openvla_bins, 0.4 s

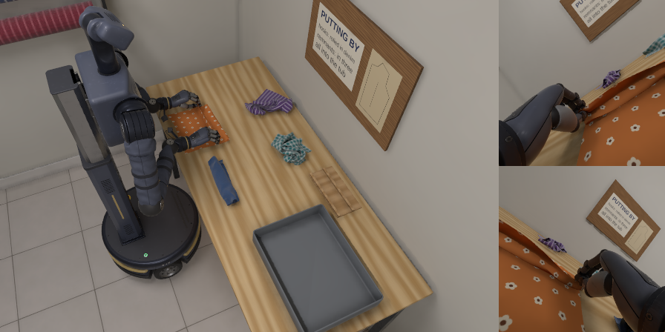R -161 -129 1847, 64 18 75, 64 -67 -38, 0, tips 14 52 119, 22 54 125, 4 58 126, -12 50 121, -28 52 109. L -259 -301 1979, 66 22 72, -65 64 40, 0, tips 14 -49 120, 22 -58 125, 5 -52 123, -12 -51 121, -27 -53 110. Base. Camera 1414, 1 -61 -79

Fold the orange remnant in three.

137 114 116 119 114 139 0 128 128 128 128 128 128 128 128 128 128 128 128 128 128 128 136 114 116 121 112 138 0 128 128 128 128 128 128 128 128 128 128 128 128 128 128 128 128 128 128
